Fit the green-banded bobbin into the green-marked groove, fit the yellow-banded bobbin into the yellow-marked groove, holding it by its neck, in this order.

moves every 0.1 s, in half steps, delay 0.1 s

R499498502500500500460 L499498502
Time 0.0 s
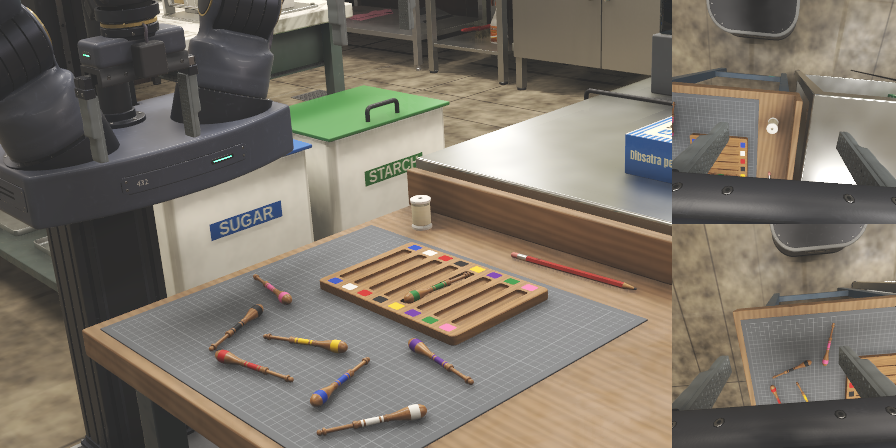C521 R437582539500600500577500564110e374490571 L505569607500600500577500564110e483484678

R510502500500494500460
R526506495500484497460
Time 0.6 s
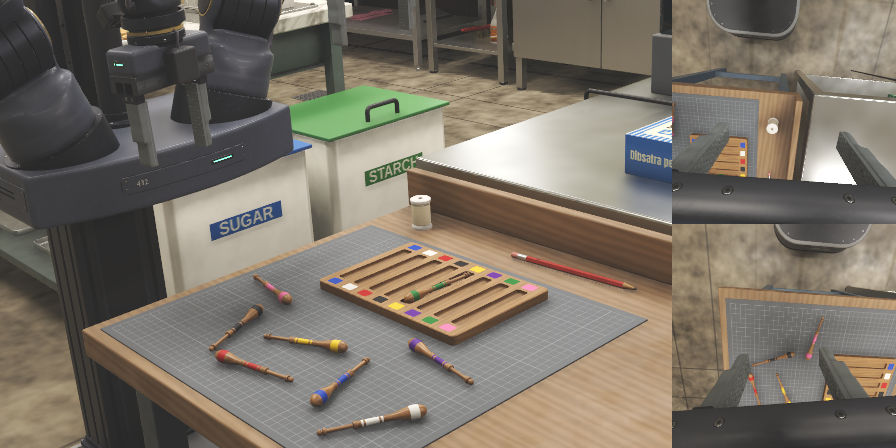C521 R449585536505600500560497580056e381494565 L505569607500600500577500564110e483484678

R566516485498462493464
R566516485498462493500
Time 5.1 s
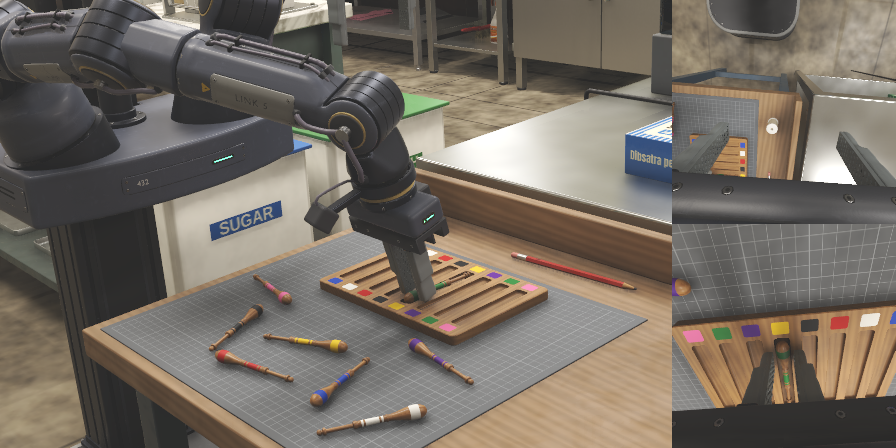C521 R511627524520596517437500578020e431554549 L505569608500600500577500564110e483484678

hold
hold
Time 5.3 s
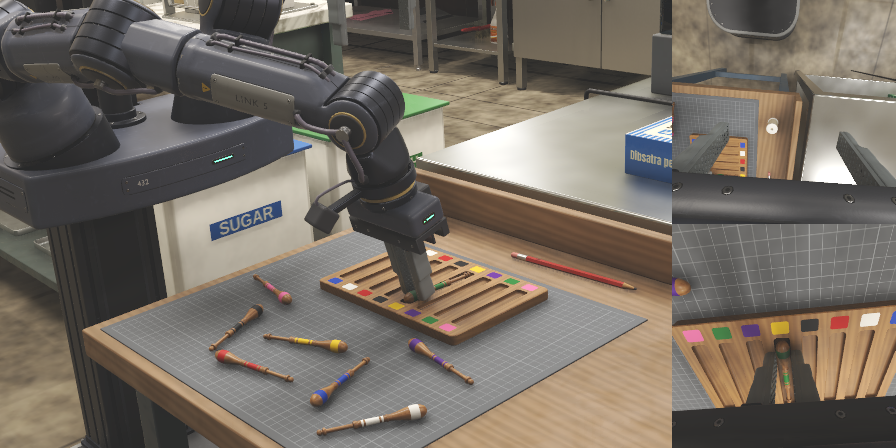C521 R511627524520596517437500578012e431554549 L505569608500600500577500564110e483484678

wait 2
R497486500498500499500
R500476497497500498500
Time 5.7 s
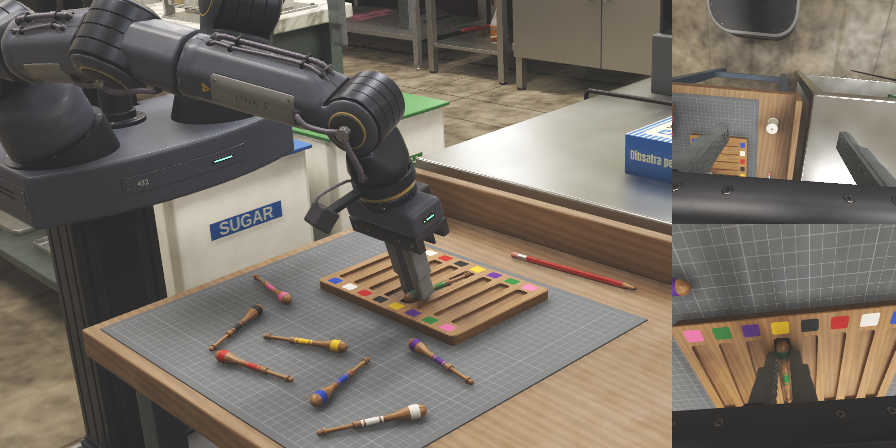C521 R511627523520596517437500578012e430553549 L505569608500600500577500564110e483484678

R507470488489498494500
R518476479483498490500
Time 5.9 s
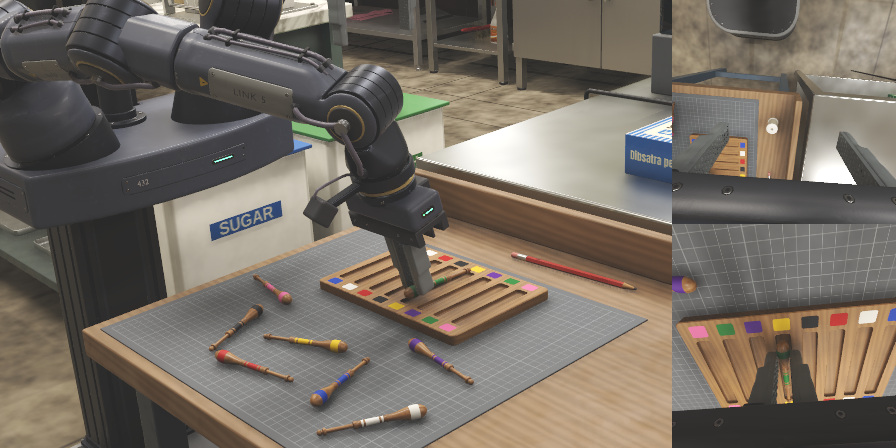C521 R511624522522597514437503577012e430551549 L505569608500600500577500564110e483484678

R528482466481498488500
R532492461484498491500
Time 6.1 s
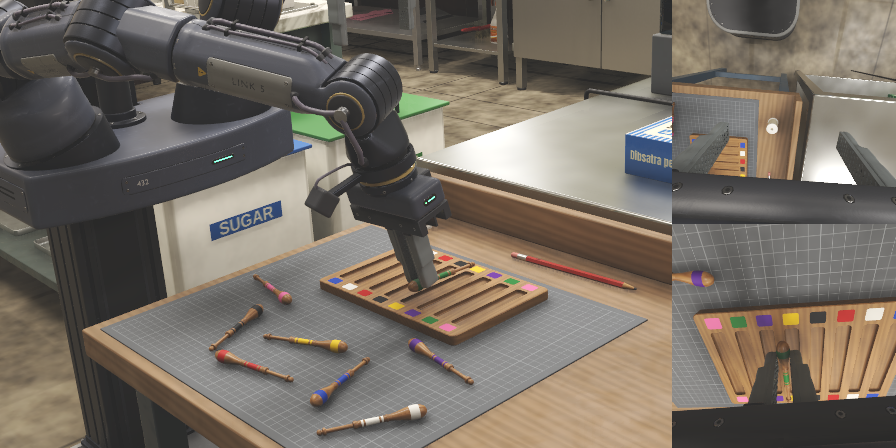C521 R514621519526596507436511576012e430550550 L505569608500600500577500564110e483484678

R528498466488500493500
R520498477492500494500
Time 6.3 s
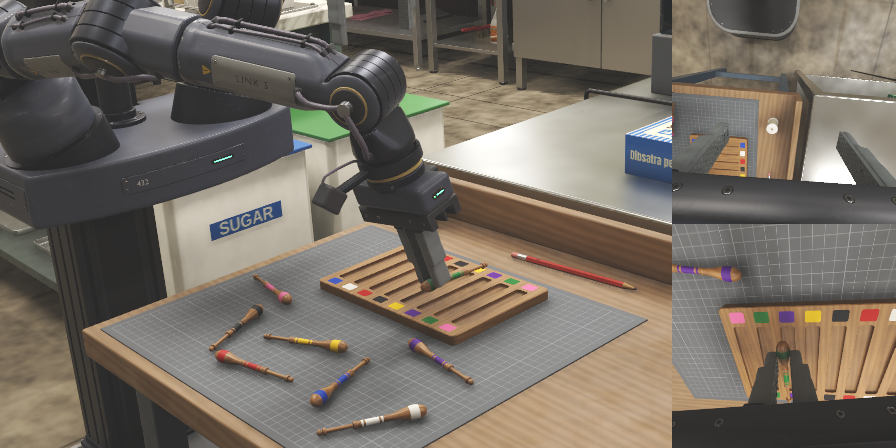C521 R517621516528596504436515575012e434554552 L505569608500600500577500564110e483484678

R508498486495500496500
hold
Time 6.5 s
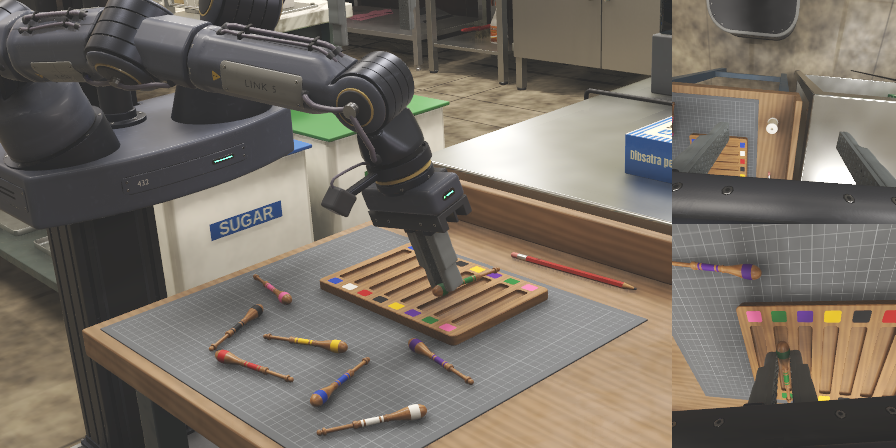C521 R519621513529596502437518575012e435556553 L505569608500600500577500564110e483484678

hold
hold
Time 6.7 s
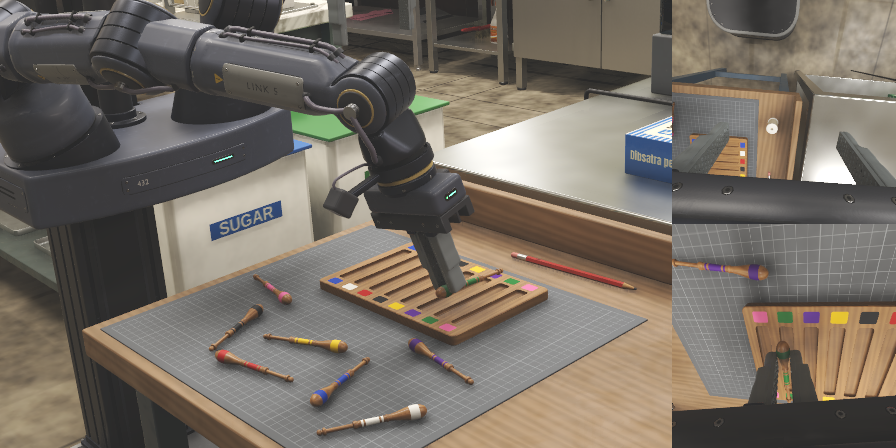C521 R519621513529596501437518575012e435556553 L505569608500600500577500564110e483484678

R499508502
R499516502
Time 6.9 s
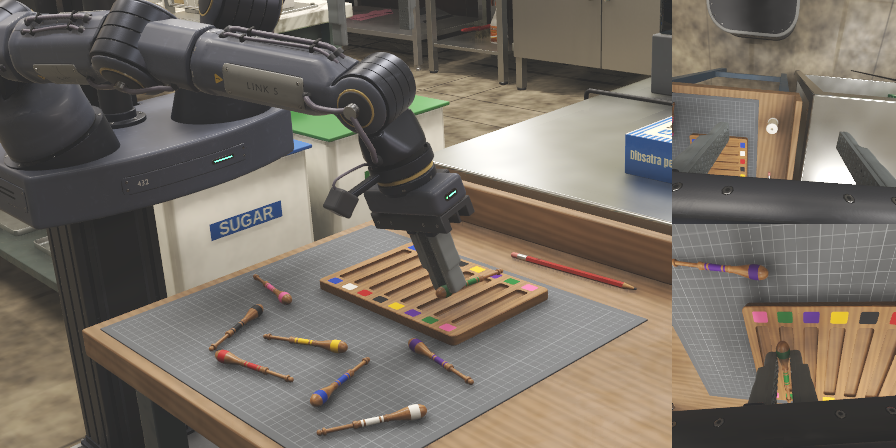C521 R519622513529596501437518575012e435556553 L505569608500600500577500564110e483484678

R499518504
R499514502
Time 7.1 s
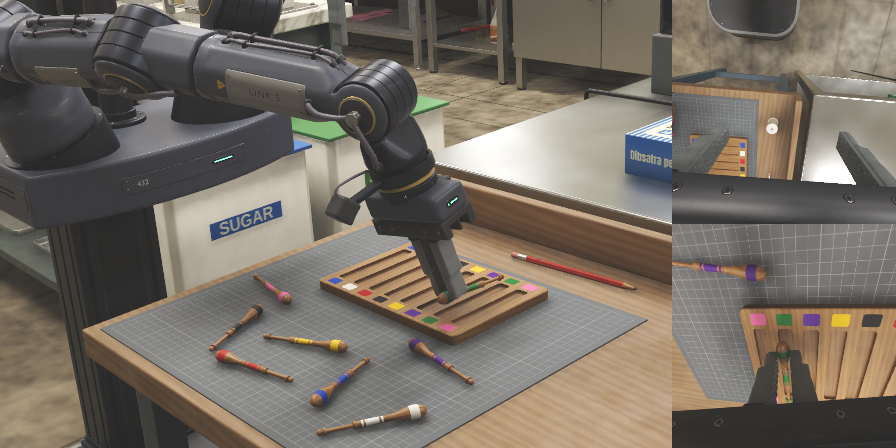C521 R519624513529596501437518575012e436558554 L505569608500600500577500564110e483484678

R496512502
R496510502500500500510
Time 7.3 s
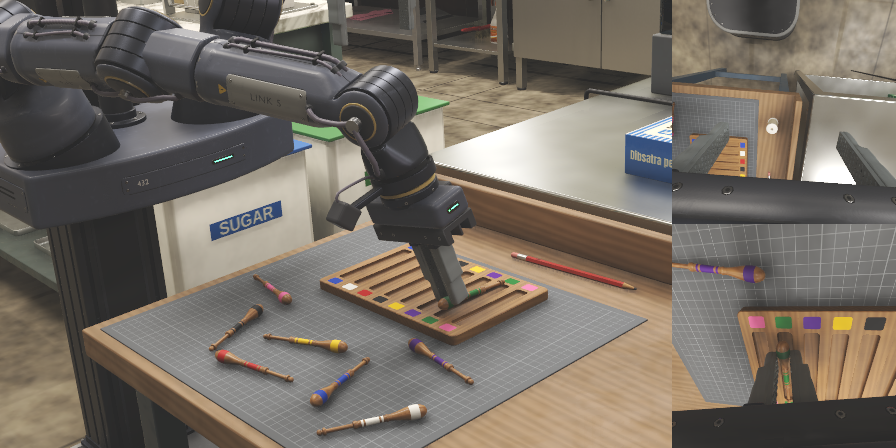C521 R519626513529596502436518575012e436559554 L505569608500600500577500564110e483484678

R497504500500500500506
hold
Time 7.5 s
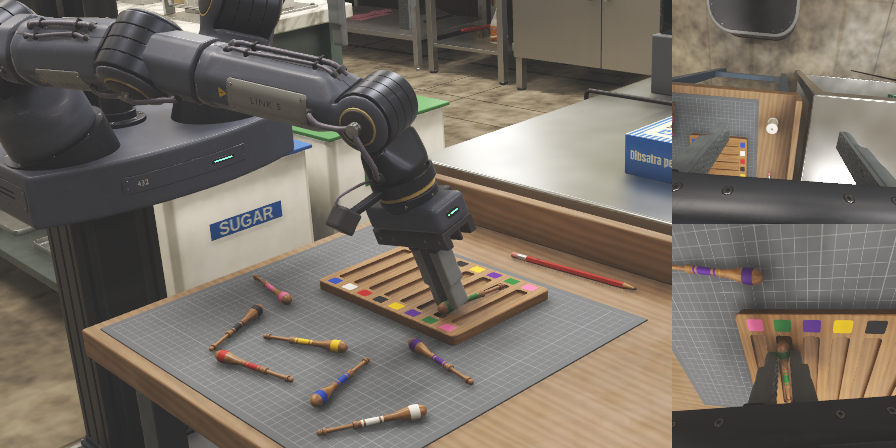C521 R519627513529596502437518575012e436559554 L505569608500600500577500564110e483484678

hold
hold
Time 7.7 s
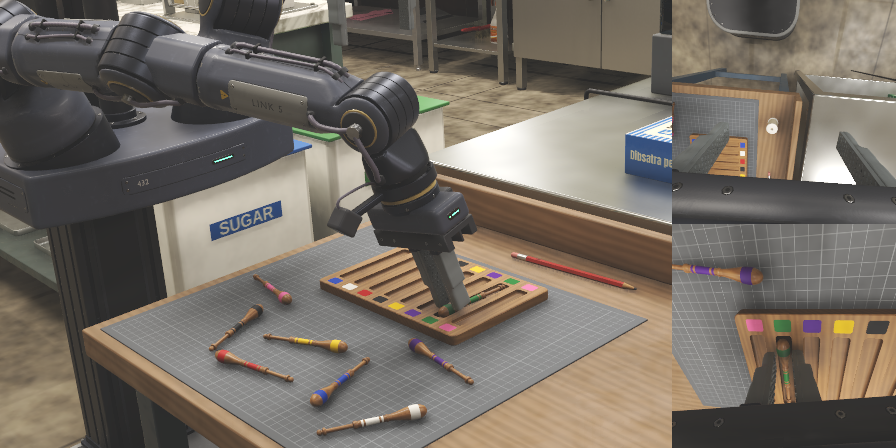C521 R519627513529596502436518575018e437560554 L505569608500600500577500564110e483484678

R496498502
hold
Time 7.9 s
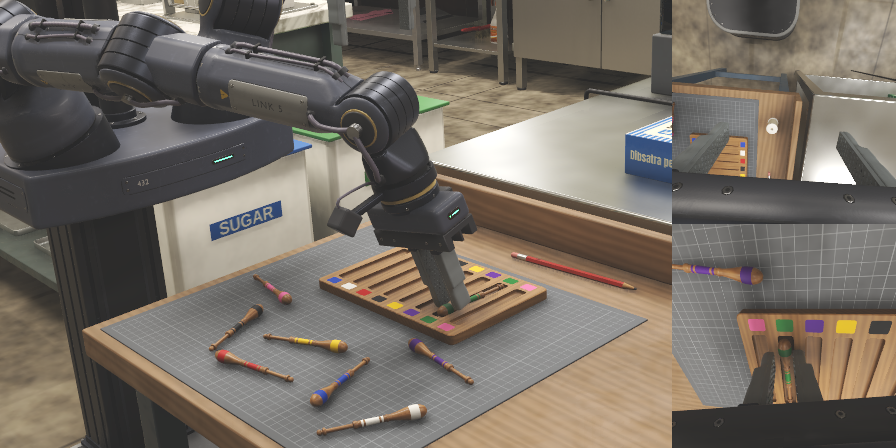C521 R519627513529596502436518575018e436560554 L505569608500600500577500564110e483484678

hold
hold
R496482502
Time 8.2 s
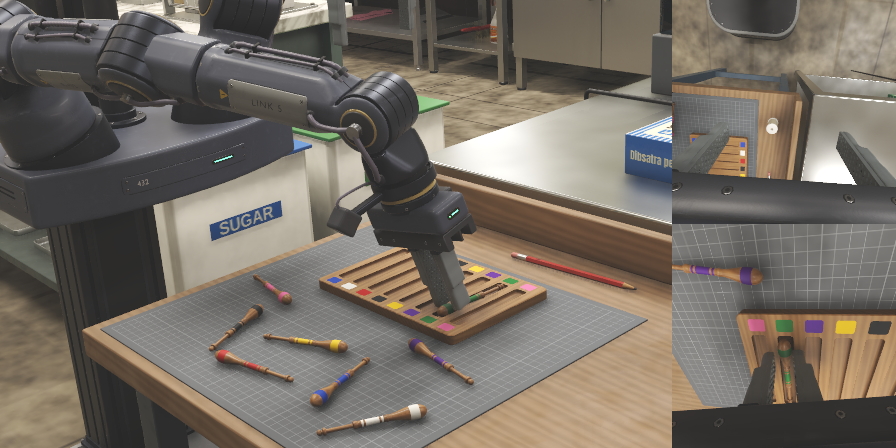C521 R519627513529596502436518575018e436559554 L505569608500600500577500564110e483484678

R493466502500502500500
R487456500501514498500
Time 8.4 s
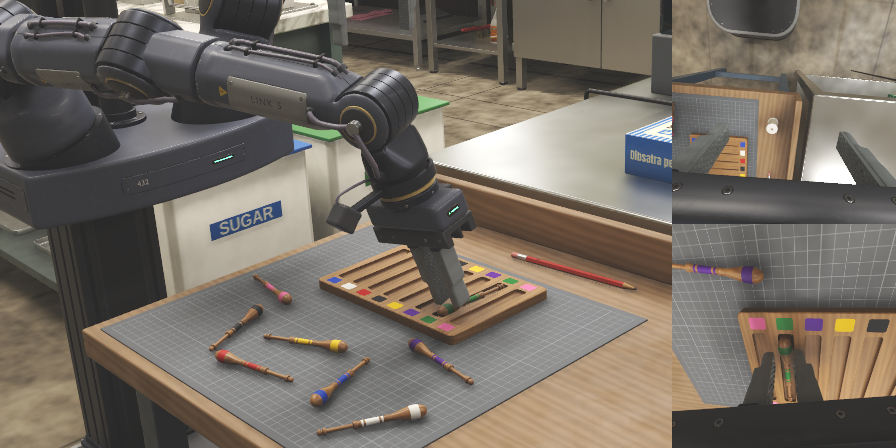C521 R519623513529596501437518575018e435557553 L505569608500600500577500564110e483484678

R478458499506526499500
R471466498506534499500e462452474
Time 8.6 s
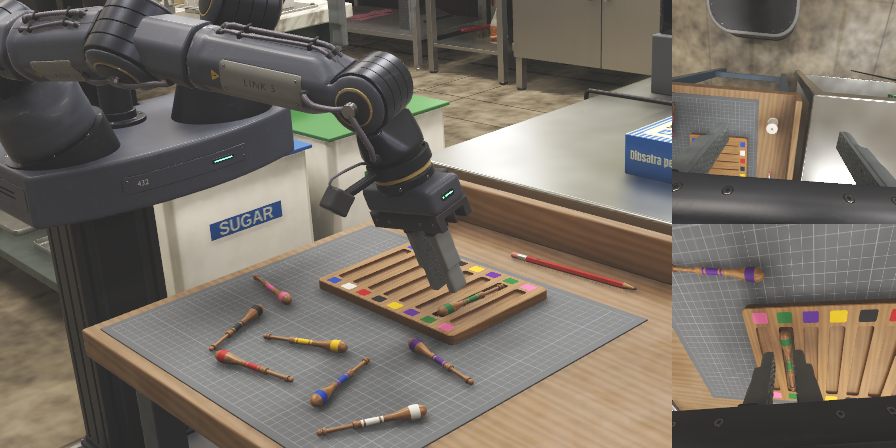C521 R517619513530595500444517581018e432551551 L505569608500600500577500564110e483484678

R464476498507538500500
R454482498507538500500
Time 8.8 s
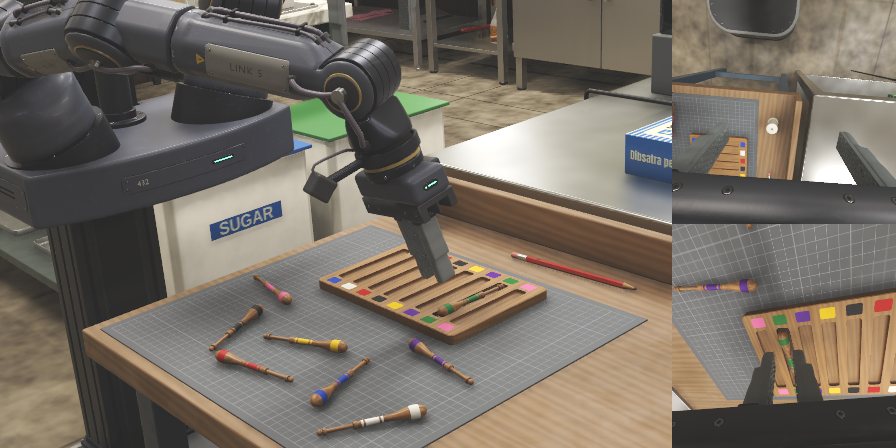C521 R514617513530595498455516588018e427546548 L505569608500600500577500564110e483484678

R441484496507538500500
R431488496506536499500
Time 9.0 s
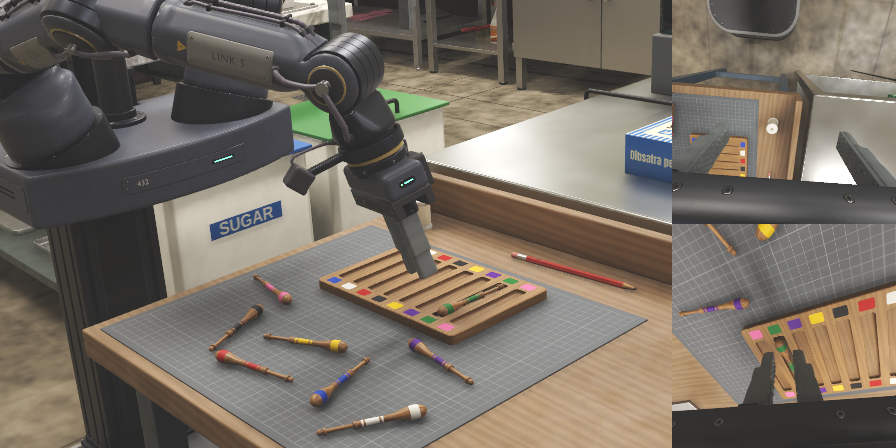C521 R508615512529596497468513594018e422540546 L505569608500600500577500564110e483484678

R425492494506536499500
R423494492507536500500
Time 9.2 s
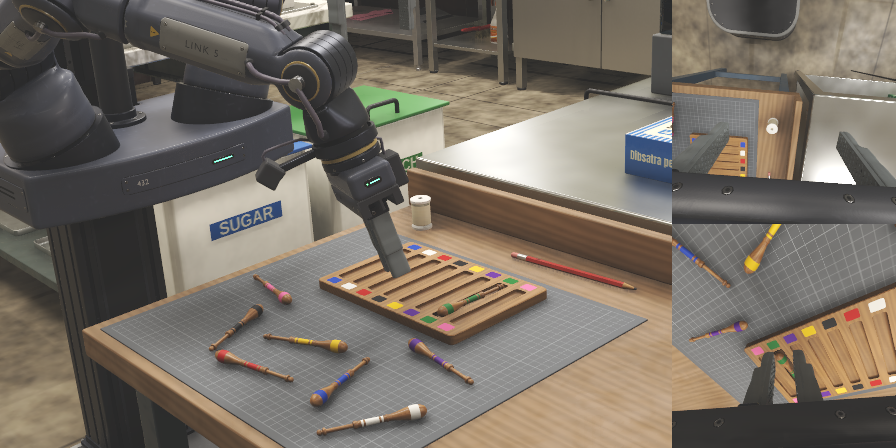C521 R501615511529596494481512597018e415533544 L505569608500600500577500564110e483484678

R425494494507538500500
R425496494507538500500
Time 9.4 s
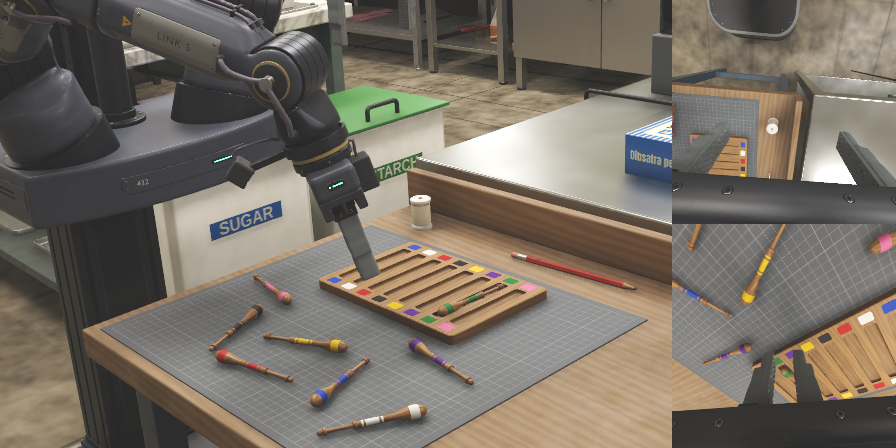C521 R493614510528596493494509599018e410528544 L505569607500600500577500564110e483484678

R426498495507536500500
R434498495507536500500
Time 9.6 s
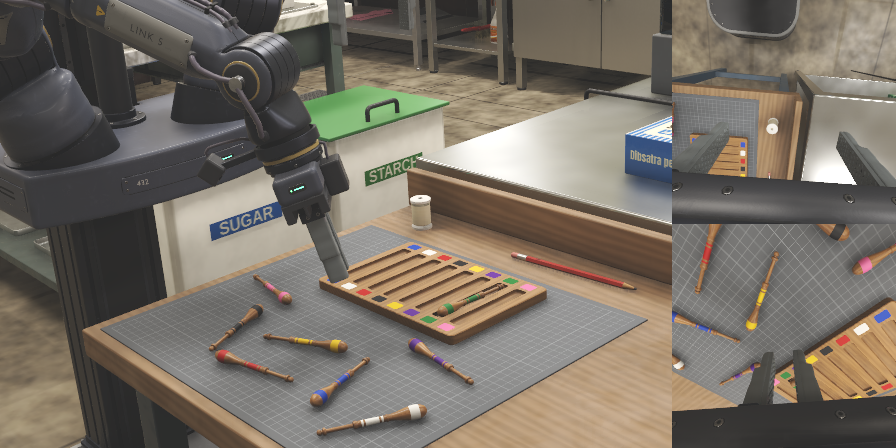C521 R486614510527596492507507600018e405524544 L505569607500600500577500564110e483484678

R436500495507538500500
R445504496506538499500
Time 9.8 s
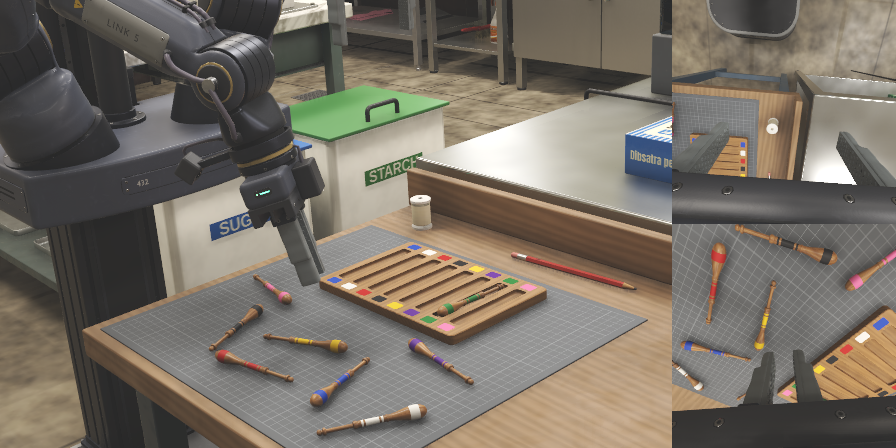C521 R479614509526596490521504598018e401520544 L505569607500600500577500564110e483484678

R451506496506538499500
R458506496507534500500
